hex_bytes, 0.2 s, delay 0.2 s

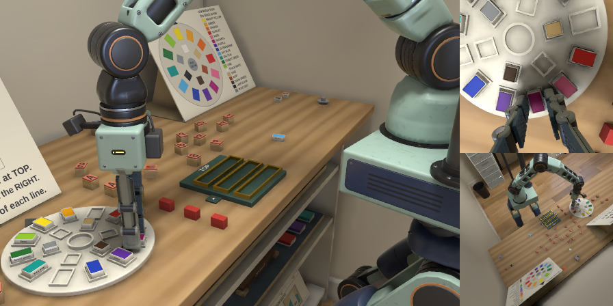R -148 401 614, 0 100 -1, 0 1 100, 25. Base. Camera 435, 0 40 92, 100 0 0

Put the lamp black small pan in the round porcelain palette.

7E884C7017FF80081CD14800800800
